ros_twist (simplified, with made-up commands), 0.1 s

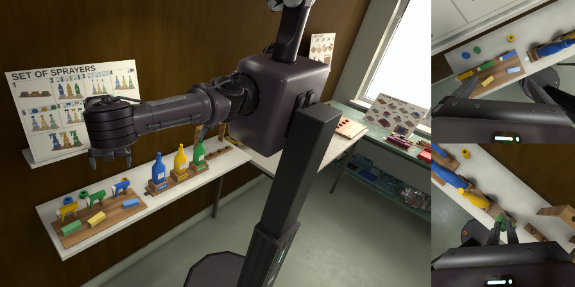R 433 -73 1020, 23 23 -95, 70 -72 -1, 14. L 423 397 1050, 23 -13 -96, -50 -87 0, 110. Base. Camera -351 731 1691, 55 -65 -53, -70 -70 13

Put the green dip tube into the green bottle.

right_twist: {linear: {x: 0.002, y: 0.000, z: -0.020}, angular: {x: 0.00, y: 0.00, z: 0.00}}
right_gripper: {position: 0.001}
left_twist: {linear: {x: 0.000, y: 0.000, z: 0.000}, angular: {x: 0.00, y: 0.00, z: 0.00}}
left_gripper: {position: 0.110}
cmd_vel: {linear: {x: 0.000, y: 0.000}, angular: {z: 0.00}}
